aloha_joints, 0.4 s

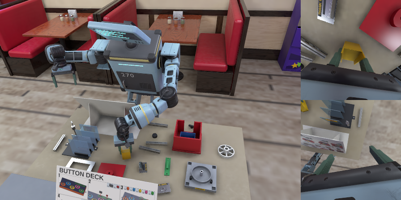R joints 104 80 -48 127 103 -106 23, 375 -372 346, 16 7 -98, 42 -91 0, 110. L joints 104 13 -99 66 84 -75 79, 581 74 49, 0 0 -100, 40 -91 0, 49. Torso joints 416. Base. Camera 1412 492 1074, -78 -23 -58, -25 97 -5
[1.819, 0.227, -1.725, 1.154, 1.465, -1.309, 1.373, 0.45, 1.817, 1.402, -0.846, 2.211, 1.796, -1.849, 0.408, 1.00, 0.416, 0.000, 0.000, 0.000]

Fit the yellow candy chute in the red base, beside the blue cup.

[1.852, 0.244, -1.703, 1.192, 1.477, -1.349, 1.387, 0.36, 1.817, 1.402, -0.846, 2.211, 1.796, -1.849, 0.408, 1.00, 0.416, 0.000, 0.000, 0.000]
